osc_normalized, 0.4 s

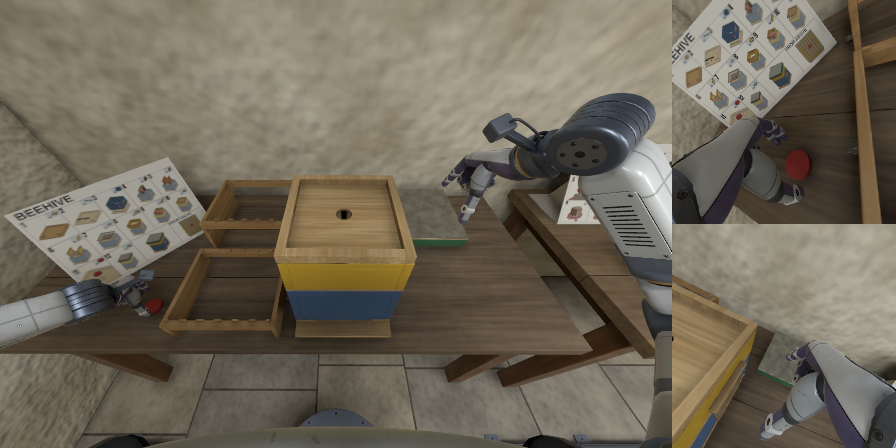R 500 -250 382, 2 25 -97, 100 -4 1, 72, tips 15 -13 123, 15 104 124, 6 43 74, -10 40 66, -22 39 60. L 424 560 57, 0 0 -100, -79 -61 0, 71, tips 15 -3 125, 24 -89 126, 6 -89 126, -10 -41 66, -22 -39 60. Base. Head 0 46. Camera 131 0 684, 70 0 -72, 0 -100 0

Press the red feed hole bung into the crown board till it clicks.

[0.000, 0.000, 0.000, 0.000, 0.000, 0.000, -0.49, 0.000, 0.000, 0.000, 0.000, 0.000, 0.000, 0.000, 0.000, 0.000, 0.000, 0.000, 0.000, 0.000, 0.000, 0.000, 0.003, 0.005, -0.145, 0.000, 0.000, 0.000, -0.26, 0.001, -0.017, 0.000, 0.000, 0.028, 0.000, 0.000, 0.034, 0.000, 0.000, 0.000, 0.000, 0.000, 0.000, 0.000, 0.000, 0.000, 0.000, 0.000, 0.000]
